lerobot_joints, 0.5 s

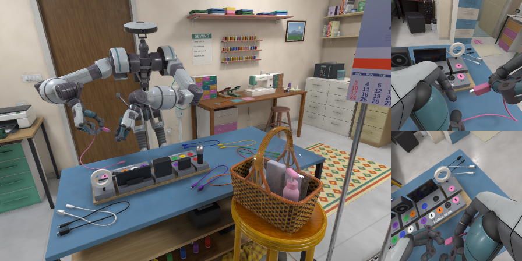R joints 46 73 -28 104 83 -63 83, 677 -417 212, 8 76 -64, 66 -52 -54, 0, tips 25 46 133, 28 67 136, 9 56 79. L joints 79 4 -75 86 40 -62 90, 683 -358 149, -18 -58 -80, -98 8 16, 9, tips 24 -38 133, 26 -79 135, 9 -54 92. Torso joints 519. Base. Camera 1830 -459 576, -84 42 -35, 46 89 -4
{"right_j1.pos": 46.4, "right_j2.pos": 73.3, "right_j3.pos": -28.0, "right_j4.pos": 104.3, "right_j5.pos": 83.1, "right_j6.pos": -63.0, "right_j7.pos": 82.8, "right_grip.pos": 0, "right_thumb_x.pos": 24.5, "right_thumb_y.pos": 46.2, "right_thumb_z.pos": 133.2, "right_index_x.pos": 27.5, "right_index_y.pos": 66.8, "right_index_z.pos": 135.6, "right_middle_x.pos": 8.6, "right_middle_y.pos": 55.5, "right_middle_z.pos": 78.8, "left_j1.pos": 79.5, "left_j2.pos": 4.3, "left_j3.pos": -74.7, "left_j4.pos": 86.5, "left_j5.pos": 40.4, "left_j6.pos": -62.1, "left_j7.pos": 89.9, "left_grip.pos": 7, "left_thumb_x.pos": 24.0, "left_thumb_y.pos": -37.6, "left_thumb_z.pos": 132.9, "left_index_x.pos": 26.1, "left_index_y.pos": -79.4, "left_index_z.pos": 134.8, "left_middle_x.pos": 8.9, "left_middle_y.pos": -54.0, "left_middle_z.pos": 92.4, "t1.pos": 519.0, "forward.pos": 0.0, "left.pos": 0.0, "turn_left.pos": 0.0}

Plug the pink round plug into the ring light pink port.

{"right_j1.pos": 46.4, "right_j2.pos": 73.4, "right_j3.pos": -27.9, "right_j4.pos": 104.3, "right_j5.pos": 83.2, "right_j6.pos": -62.9, "right_j7.pos": 82.7, "right_grip.pos": 0, "right_thumb_x.pos": 25.2, "right_thumb_y.pos": 52.1, "right_thumb_z.pos": 130.4, "right_index_x.pos": 29.4, "right_index_y.pos": 60.2, "right_index_z.pos": 131.9, "right_middle_x.pos": 8.6, "right_middle_y.pos": 55.3, "right_middle_z.pos": 79.0, "left_j1.pos": 86.7, "left_j2.pos": -7.8, "left_j3.pos": -90.1, "left_j4.pos": 76.5, "left_j5.pos": 33.2, "left_j6.pos": -85.5, "left_j7.pos": 92.8, "left_grip.pos": 7, "left_thumb_x.pos": 24.0, "left_thumb_y.pos": -37.2, "left_thumb_z.pos": 132.9, "left_index_x.pos": 26.1, "left_index_y.pos": -79.4, "left_index_z.pos": 134.7, "left_middle_x.pos": 8.9, "left_middle_y.pos": -54.0, "left_middle_z.pos": 91.8, "t1.pos": 518.2, "forward.pos": 0.0, "left.pos": -0.1, "turn_left.pos": 0.0}
